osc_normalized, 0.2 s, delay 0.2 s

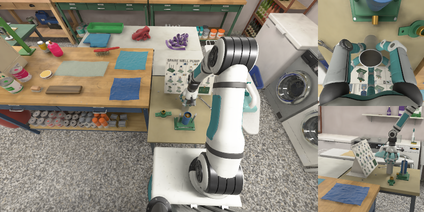R 573 -9 126, 0 0 -100, 81 59 0, 54, tips 0 -33 146, 31 -10 146, 20 28 146, -21 30 146, -34 -11 146. Base. Camera 14 189 938, 53 2 -84, 3 -100 0

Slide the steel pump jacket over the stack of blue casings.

[-0.123, 0.011, 0.264, 0.000, 0.000, 0.000, 0.51, 0.000, 0.000, 0.000, 0.000, 0.000, 0.000, 0.000, 0.000, 0.000, 0.000, 0.000, 0.000, 0.000, 0.000, 0.000, 0.000, 0.000, 0.000]
